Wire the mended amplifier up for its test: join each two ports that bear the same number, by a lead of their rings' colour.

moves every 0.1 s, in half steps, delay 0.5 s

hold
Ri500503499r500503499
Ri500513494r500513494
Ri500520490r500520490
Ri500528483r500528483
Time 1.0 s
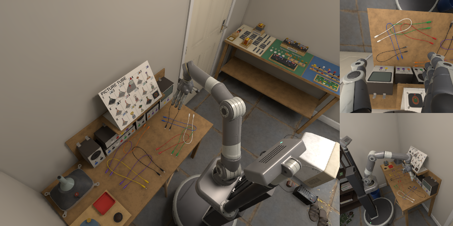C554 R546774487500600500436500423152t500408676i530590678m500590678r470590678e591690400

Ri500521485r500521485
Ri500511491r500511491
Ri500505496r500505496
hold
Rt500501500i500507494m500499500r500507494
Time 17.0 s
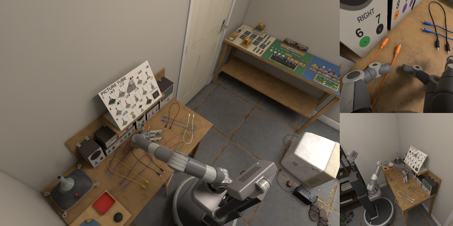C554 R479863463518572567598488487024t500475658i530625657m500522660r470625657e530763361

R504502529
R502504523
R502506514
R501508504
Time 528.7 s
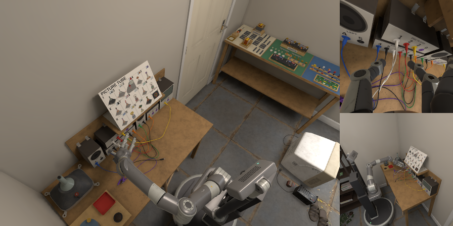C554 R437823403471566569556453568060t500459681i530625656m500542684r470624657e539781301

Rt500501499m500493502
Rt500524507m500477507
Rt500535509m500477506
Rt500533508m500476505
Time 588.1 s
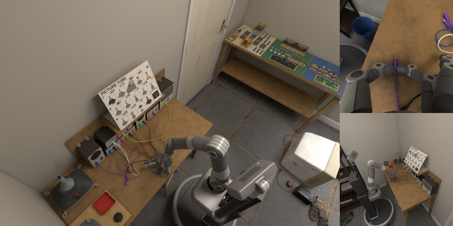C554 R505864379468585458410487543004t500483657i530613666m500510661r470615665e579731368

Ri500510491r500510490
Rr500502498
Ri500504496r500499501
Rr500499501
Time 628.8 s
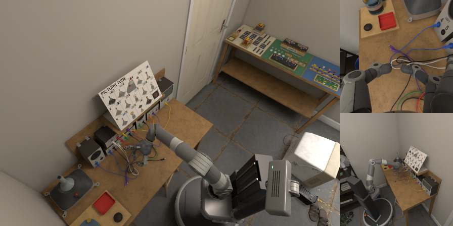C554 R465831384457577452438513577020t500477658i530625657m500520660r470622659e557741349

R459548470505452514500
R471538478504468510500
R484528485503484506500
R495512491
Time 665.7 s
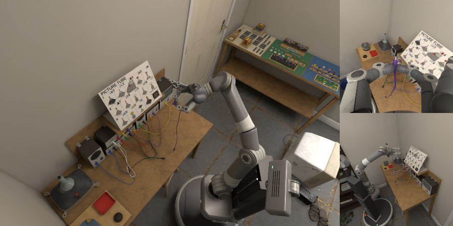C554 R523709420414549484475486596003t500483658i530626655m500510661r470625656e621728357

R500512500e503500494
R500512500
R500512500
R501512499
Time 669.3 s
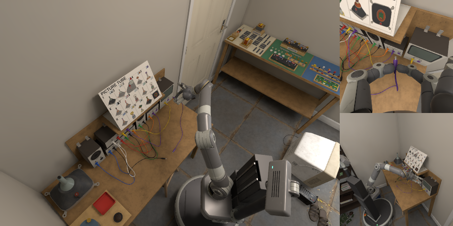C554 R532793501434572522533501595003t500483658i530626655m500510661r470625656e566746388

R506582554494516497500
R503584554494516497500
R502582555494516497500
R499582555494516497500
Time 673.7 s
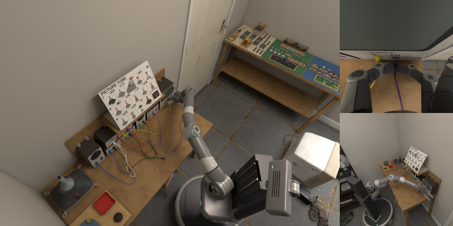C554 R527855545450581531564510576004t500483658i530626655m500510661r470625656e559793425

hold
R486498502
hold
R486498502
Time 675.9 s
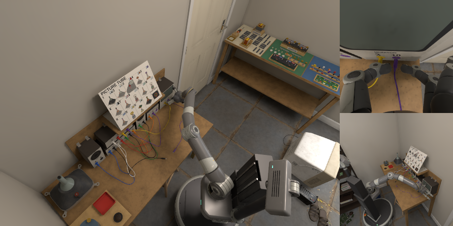C554 R529849544449577537563505577021t500476658i530626656m500521661r470625656e556787421

hold
Rt500500501
Rt500492508m500508507
Rt500473519m500530518
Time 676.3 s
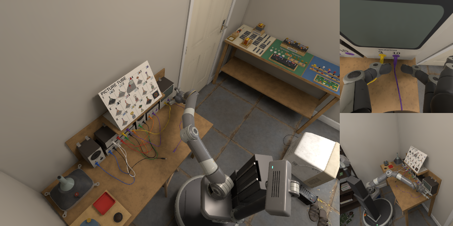C554 R531844542449574543564500577021t500477658i530625657m500521661r470625657e553781415

Rt500448520m500547519
Rt500442511m500554510
Rt500458501
Rt500475495m500524496
Rm500511497
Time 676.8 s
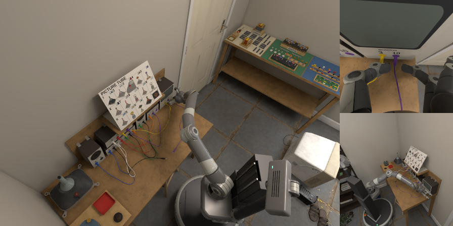C554 R531844542449574543564500577029t500473662i530625657m500525665r470624657e553780415

Rt500495498
Rt500503500m500498499
Rt500508501m500488503
Rt500529508m500477506
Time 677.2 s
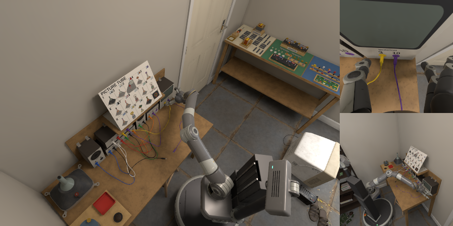C554 R531844542449574543564500577144t500415678i530625657m500582680r470624657e553781415

Rt500536508m500477505
Rt500533506m500476504
Rt500523502m500476502
Rt500515500m500476501
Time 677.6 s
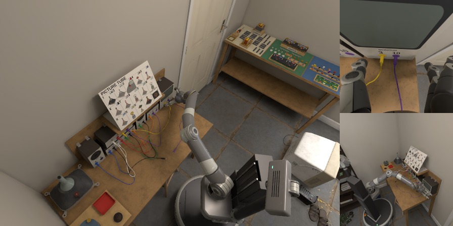C554 R531844542449574543564500577152t500411676i530625657m500587678r470624657e553781415

Rt500512498m500476499
Rt500513497m500482498
Rt500514496m500488497
Rt500515495m500491497
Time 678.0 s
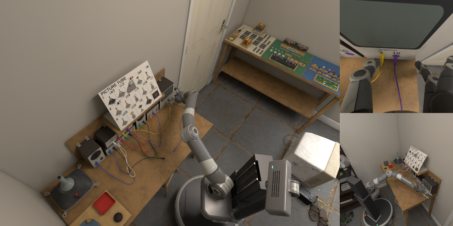C554 R531844542449574543564500577092t500445684i530625657m500560684r470624657e553781415

Rt500514494m500493497
Rm500493496
R500500500t500507497m500494497
R499504501
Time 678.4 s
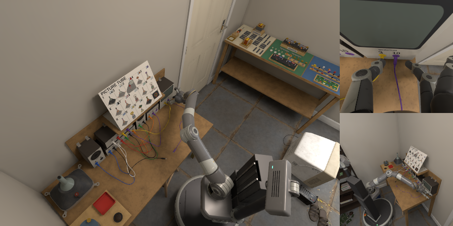C554 R531844542449574543564500577050t500460683i530625657m500533683r470624657e553781415

R497510503
R493518507
R490524509
R490530507
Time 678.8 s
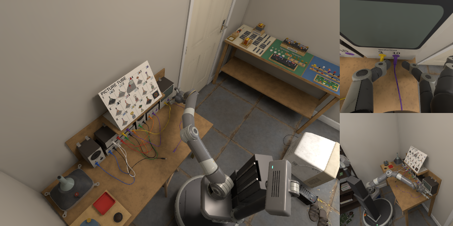C554 R531844542449574543564500577028t500473677i530625657m500525680r470624657e553781415

R493530504
R497522503
R499512501
R500506500
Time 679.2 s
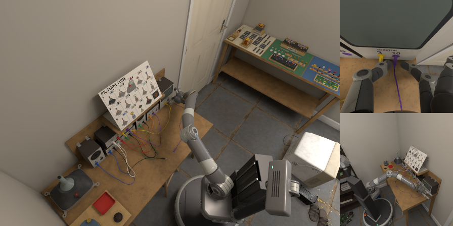C554 R530847542449574543564500577021t500477676i530625657m500521678r470624657e553782416

hold
hold
hold
R499498499t500506500m500495500
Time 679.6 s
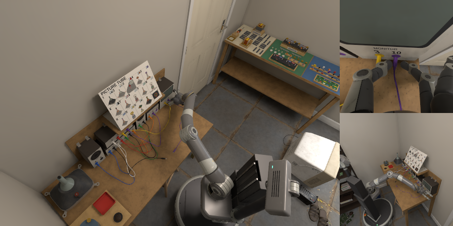C554 R529853544449574543564500577021t500477676i530625657m500521678r470624657e552785417

hold
R499500499m500495500
Rt500506500m500495500
Rt500506500m500495500
Rt500501500m500499500
Rt500513494i500498502m500479490r500497503
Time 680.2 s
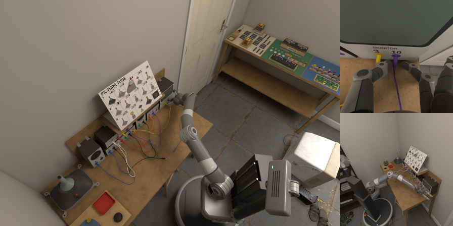C554 R528853544449574543564500577019t500478676i530625657m500520678r470624657e552785417

Rt500526486i500494505m500460476r500493506
Rt500535478i500491508m500449463r500493506
Ri500492507r500492506
Rt500534479i500492506m500449463r500492506
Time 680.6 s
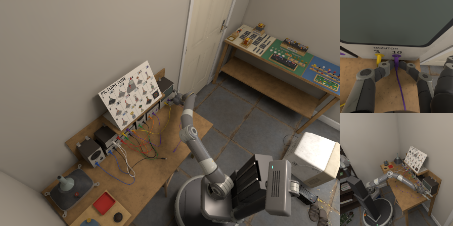C554 R528853544449574543564500577009t500484677i530625657m500516679r470624657e552785417

R501498499t500533480i500492506r500492506
Ri500494504r500492505
Rr500492505
hold
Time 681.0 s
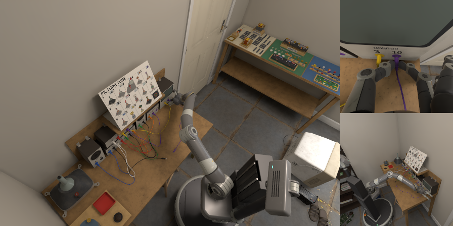C554 R528853544449574543564500577004t500486675i530620661m500514677r470619662e552785417

Rr500493504
Ri500508494r500509494
Rr500519486
Rr500519486
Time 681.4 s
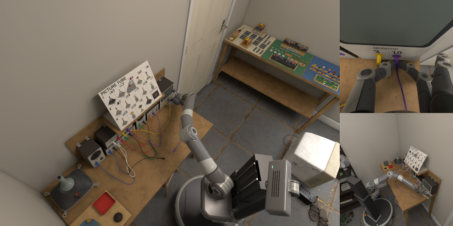C554 R528854544449574543564500577004t500487675i530608670m500514677r470610669e552785417

Ri500508494r500514488
Ri500508494r500507494
Ri500508494
Ri500508494
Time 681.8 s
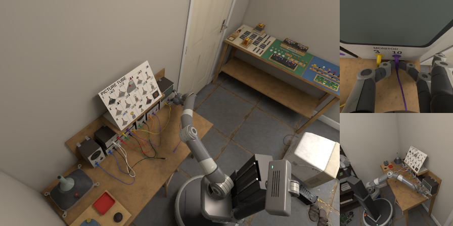C554 R528853544449574543564500577004t500487675i530604673m500514677r470604672e552785417

Ri500508494
hold
hold
R494498500
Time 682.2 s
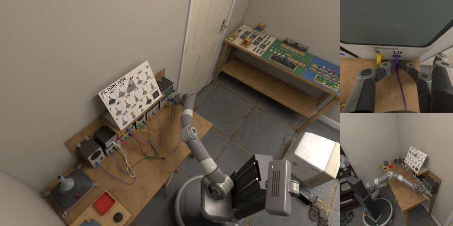C554 R528853544449574543564500577004t500487675i530607671m500514677r470625657e552785417

R487498504
R483498505
R480498505
hold
hold
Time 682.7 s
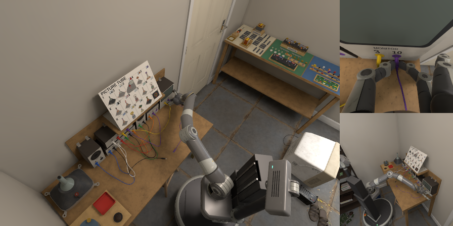C554 R528854544449574543564500577004t500487675i530611668m500514677r470626655e552785417

R479498503
R477498505
R477498505
R477498505
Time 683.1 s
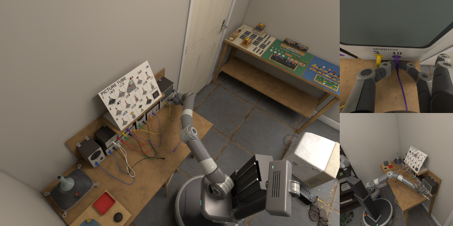C554 R528853544449575543565500576004t500487674i530611668m500514677r470626655e552786417

R483496502
hold
hold
R487498501t500517491i500504497m500470485
R491498502t500499500i500501500m500499500
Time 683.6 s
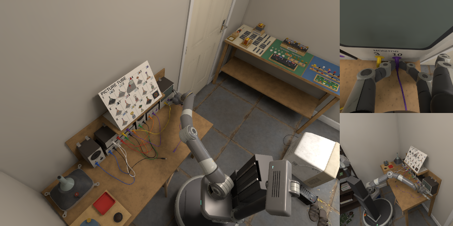C554 R527853544450575543565500576004t500487674i530611668m500514677r470626655e552786417

R496498501t500499500m500501500
R500498500t500498500m500502500
R507494496t500497500i500499501m500502500e499500501
R513488491t500494500i500503498m500504499
R521476481t500493501i500508494m500504500r500499501
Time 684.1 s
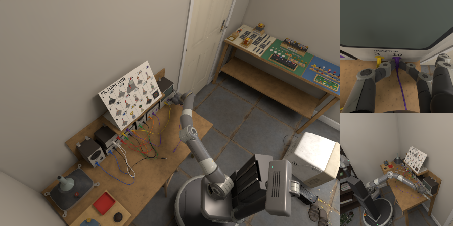C554 R527853544450575543565500576005t500486674i530611668m500515678r470626655e552786417

R529464476i500508494
R535458473t500496501
R532462473i500505495
R521472478i500505496
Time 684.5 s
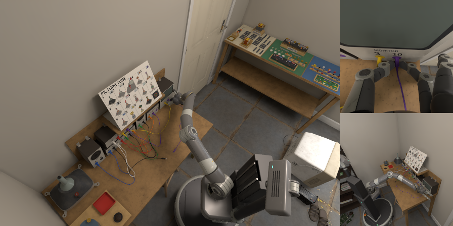C554 R528853544449574543564500577011t500483675i530612668m500518678r470626655e552786417

R512482486i500505496
hold
R503498500i500505496
hold
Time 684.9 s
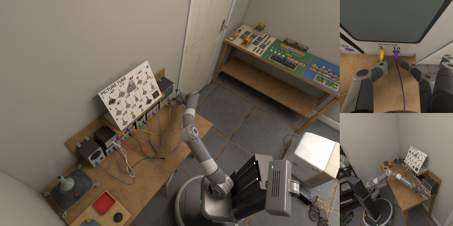C554 R535845539449574543564500577021t500477676i530618663m500521678r470625656e552779413

hold
Rt500499500m500501500
Rt500489504i500502498m500510503
Rt500467507m500532506
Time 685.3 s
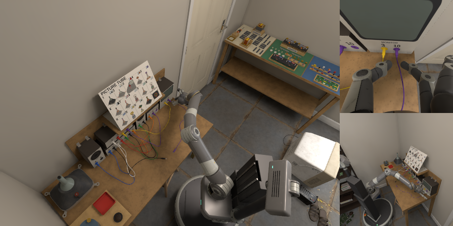C554 R537842536449574543564500577021t500477676i530622659m500521678r470625656e553774411

Rt500445504m500554503
Rt500446498m500556497
Rt500457493i500503497m500539494
Rt500477494
Rt500488496
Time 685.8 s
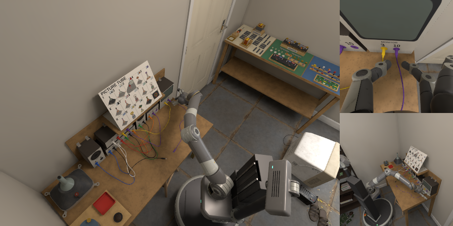C554 R537842536449574543564500577032t500471678i530623659m500527680r470625656e553774411

Rt500496498m500502499
Rt500502499m500502498
Rt500499498m500493502
Rt500521507m500477507
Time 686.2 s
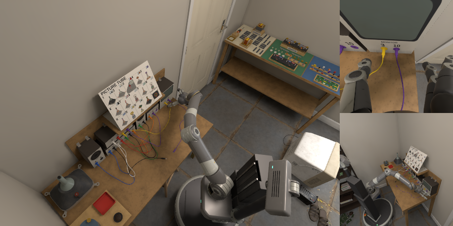C554 R537842536449574543564500577149t500414679i530623659m500587680r470625656e553774411

Rt500534509m500477506
Rt500533508m500476505
Rt500523504m500476503
Rt500515501m500476502
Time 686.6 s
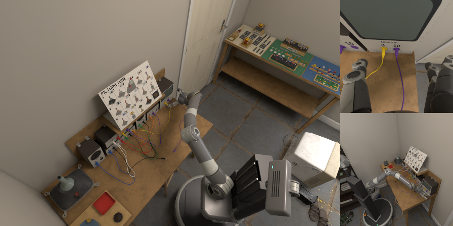C554 R537842536449574543564500577152t500410677i530622659m500590678r470625656e553774411

Rt500512500m500478500
Rt500511499m500484499
Rt500512497m500489498
Rt500513496m500492497
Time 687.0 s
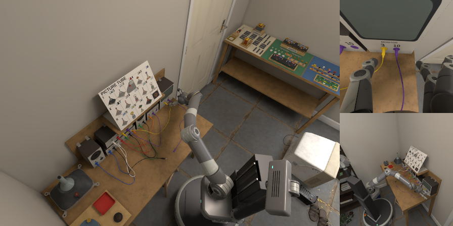C554 R537842536449574543564500577108t500435684i530622659m500567684r470625656e553774411

Rt500514495m500493497
Rt500514494m500493497
R500498497500498500500t500499492i500502498m500508492
R506492489500496500500t500494486m500505478
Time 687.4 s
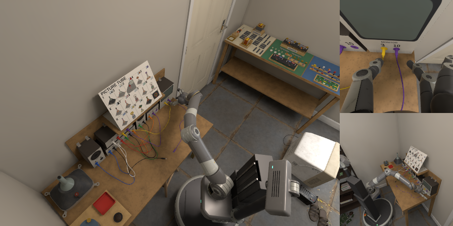C554 R537842536449574543564500577062t500452685i530622659m500538686r470625656e553774411

R511486476500492500500t500494481m500505480
R511484452500480497500t500498484m500499487
R507486428500466497500t500503490m500493496e518460481
R507494410500454497500t500503495m500490499e526458481
